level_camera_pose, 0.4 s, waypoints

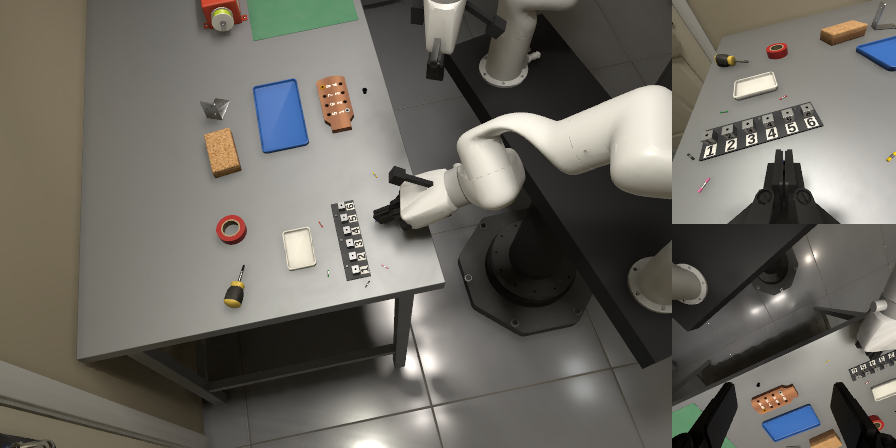R 131 801 757, 2 100 -3, -27 -2 -96, 89. L 21 1005 528, -84 53 -4, 5 14 99, 2. Camera 1042, -7 89 45, 100 8 0
R533700439502600497473498404089 L505751382416553496505514599002

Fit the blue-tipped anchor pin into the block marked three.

L504747382419559503528533590000
